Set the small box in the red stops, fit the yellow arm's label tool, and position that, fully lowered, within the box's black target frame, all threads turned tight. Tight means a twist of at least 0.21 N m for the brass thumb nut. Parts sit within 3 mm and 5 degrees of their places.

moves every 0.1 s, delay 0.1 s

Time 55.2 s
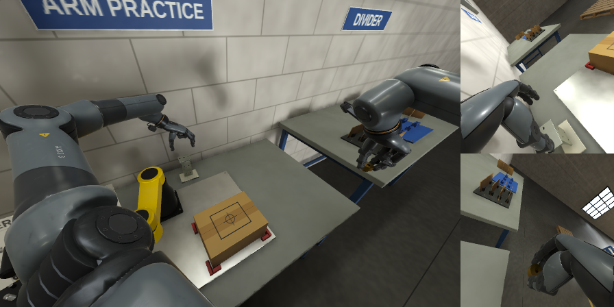C538 R608581336500600500600501504022t516525624i525563625m506563625r486543557e608531248 L440614407500600499411500454081t517502624i528405625m506404625r487460567e411541315 E535539

L501531501
L500521499
L500509499
hold
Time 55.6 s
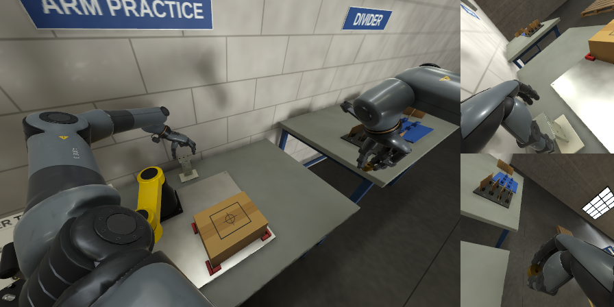C538 R608581336499600500600501504022t516525624i525563625m506563625r486543557e608531248 L439626408500600500411500454081t517502624i528405625m506404625r487460567e413546319 E535539

hold
hold
hold
L497505503500499500500t500498500i500503500m500503500
L495512507t500496500i500505500m500505500
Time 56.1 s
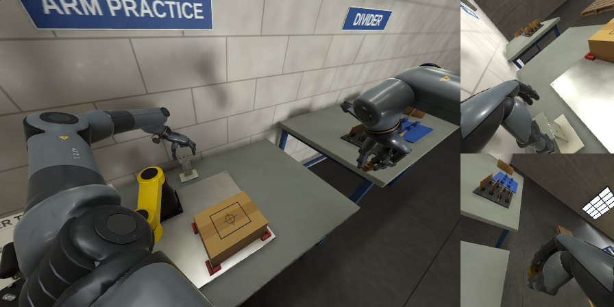C538 R608581336499600500600501504022t516525624i525563625m506563625r486543557e608531249 L439626408500600500411500454081t517502624i528405625m506404625r487460567e413546319 E535539

L494519508500499500500t500496500m500505500
L494522508500498500500t500496500i500505500m500505500
L496517505t500496500i500505500m500505500
L499511502t500496500i500505500m500505500
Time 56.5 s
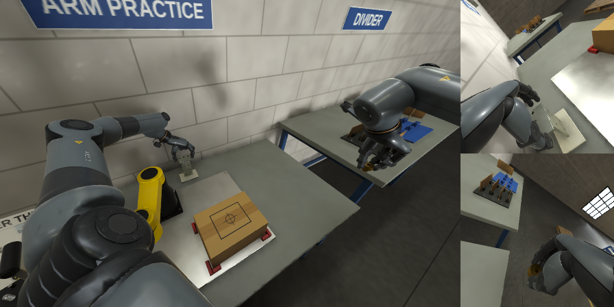C538 R608581336499600500600501504022t516525624i525563625m506563625r486543557e608531248 L437635411500600500412500452070t517497624i527411625m506410625r487460567e416552322 E535539

Lt500496500i500505500m500505500
Lt500496500i500505500m500505500
Li500499500m500505500
L499500500t500496500i500502500m500502500
Lt500485499i499508500m500507499r500500498
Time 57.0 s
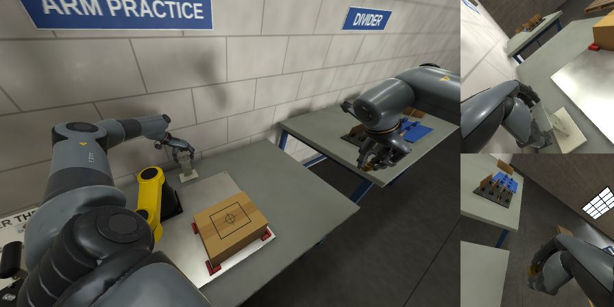C538 R608581336499600500600501504022t516525624i525563625m506563625r486543557e608531248 L437636412500600500412500452062t517493624i527414625m506416625r487460567e416554323 E535539

Lt501473497i499514499m500513497r500500497
Lt501470496i499515499m500515497r500500497
Lt502469495i499517498m500517497r500500497
L500498500r500500497
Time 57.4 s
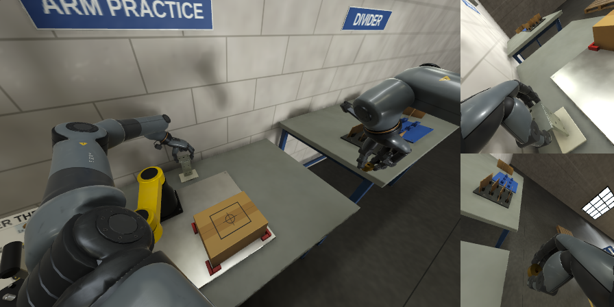C538 R608581336499600500600501504022t516525624i525563625m506563625r486543557e608531249 L436636412500600500412500452058t517491624i527416625m506416625r487460564e416554323 E535539

L500493500r500500497
L501485499500501500500m500516496r500500497
L505473497500504500500
Rt502512497i499493498 L510464494500508500500t503468494r500499497
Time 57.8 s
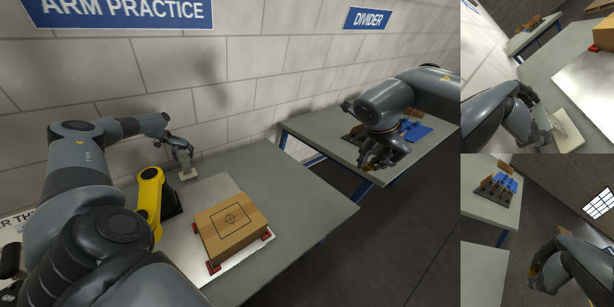C538 R608581335500600500600500504022t516525624i525563625m506563625r486543557e608531248 L437633411500600500412500453058t517491624i527417625m506417625r487460560e416552322 E535539

L517458491500513500500
L522457488500517500500
L527459485500521500500r500499499
L530461483500523500500
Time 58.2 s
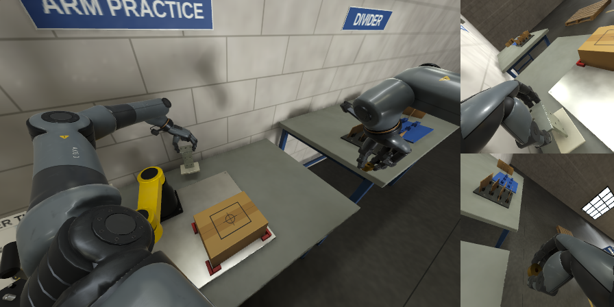C538 R608581336500600500600501504021t517525624i525563625m506563625r486543557e608531248 L445616407500600500404500472058t517491624i527417625m506417625r487459557e414546320 E535539

L532462483499524499500
L531461483499524499500
L532462483500524500500e509495507
L531463483500524500500e512494510
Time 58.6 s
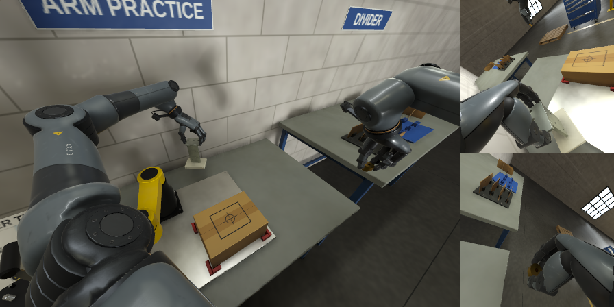C538 R608581336500600500600500504021t517525624i525563625m506563625r486543557e608531248 L458600400500600500400500507058t517491624i527417625m506417625r487458557e416543321 E535539

L528466485499522500500
L524471487499518500500
L517479491500513500500
L511486494500509500500
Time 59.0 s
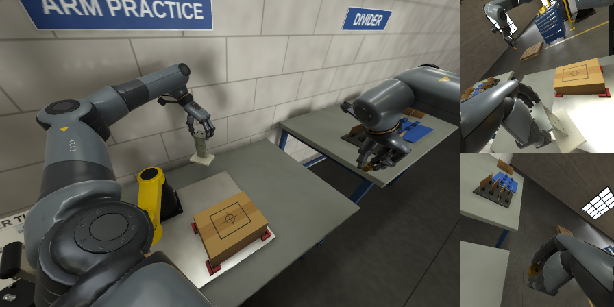C538 R608581336499600500600501504021t517525624i525563625m506563625r486543557e608531248 L470588394500600500407500536058t517491624i527417625m506417625r487458557e420542324 E535539

L505493496
L502497498
hold
hold
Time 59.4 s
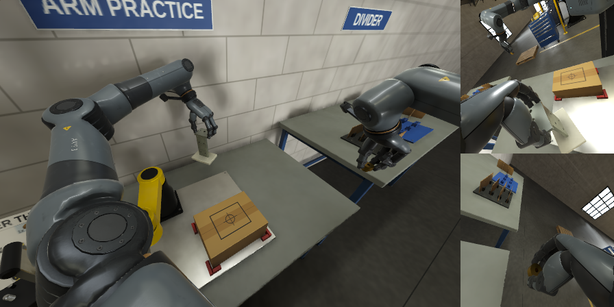C538 R608581336499600500600501504021t517525624i525563625m506563625r486543557e608531248 L472586393499600500409500541058t517491624i527417625m506417625r487458557e422541325 E535539

hold
hold
L501498499
hold
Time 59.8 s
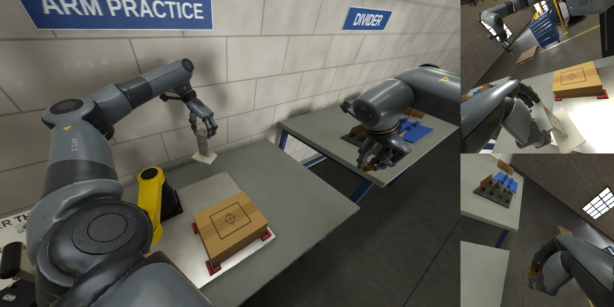C538 R608581336499600500600501504021t517525624i525563625m506563625r486543557e608531248 L472586393500600500409500541058t517491624i527417625m506417625r487458557e422541325 E535539

hold
hold
R500498499 L500497499
R500494499e500494500 L500493499e500494500
R500488499e500488500 L500487499e500488500
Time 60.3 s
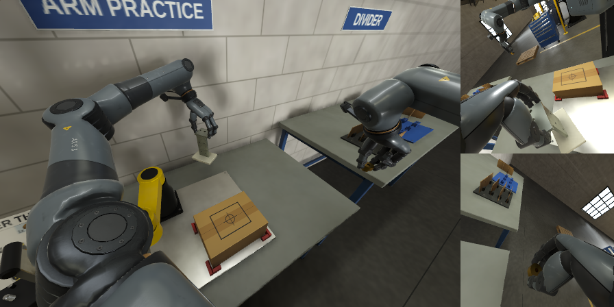C538 R608581335499600500600501504021t517525624i525563625m506563625r486543557e608531248 L472585393500600500409500541058t517491624i527417625m506417625r487458557e422541325 E535539

R500482499e500482500 L500481499e500482500
R500477499e500479500 L500476498e500479500
R500472499e499476500 L500472499e501477500
R500475499e499478500 L500474499e501479500
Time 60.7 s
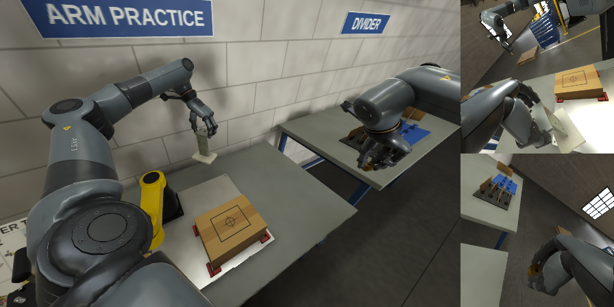C538 R608580336499600500600501504021t517525624i525563625m506563625r486543557e608531248 L472585393500600500409500541058t517491624i527417625m506417625r487458557e422541325 E535539

R500480499e500481500 L500478499e500481500
R500482499e501482500 L500481499e500482500
R500480500e500480500 L500479500e501480501
R500480499e500480500 L500479500e501480501
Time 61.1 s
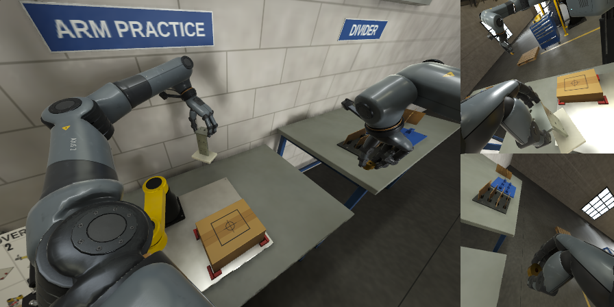C538 R608579335499600500600501504021t517525624i525563625m506563625r486543557e607531248 L472584393500600500409500541058t517491624i527417625m506417625r487458557e422541325 E535539

R500479499e500480500 L500478499e500480500
R500480499e500480500 L500479499e500480500
R500480499e500480500 L500478499e500479500
R500480499e500480500 L500479499e500480500
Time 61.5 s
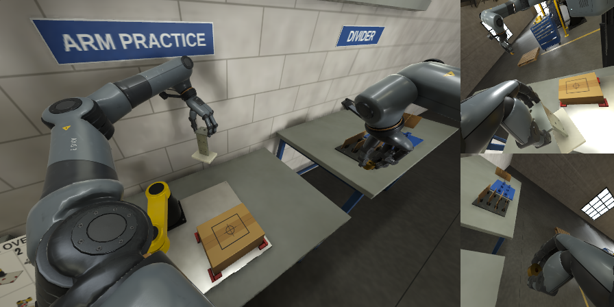C538 R608579336499600500600501504021t517525624i525563625m506563625r486543557e607531248 L472584393500600500409500541058t517491624i527417625m506417625r487458557e422541325 E535539

R500480499e500480500 L500479499t504468495r500499499e500480500
R500480499e500481500 L500480499e501480500
R500482499e500482500 L500480499e501482501
R500482499e500483500 L500481499e500483501
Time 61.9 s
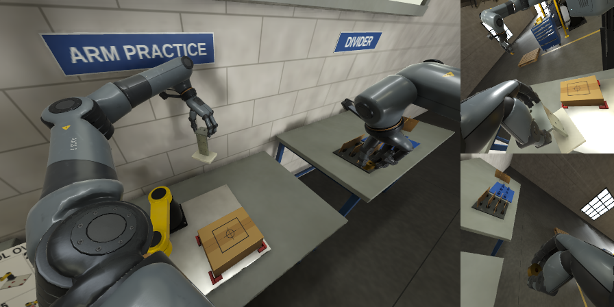C538 R608579335500600500600500504021t517525624i525563625m506563625r486543557e607530248 L472584393500600500409500541058t518491624i527417625m506417624r486457556e422541325 E535539

R500482499e500482500 L500481499e500482501
R500483500e500482500 L500482499e500482501
R500485500e501483501 L500485499e500482500
R500491499e501488500 L500490499e500486500
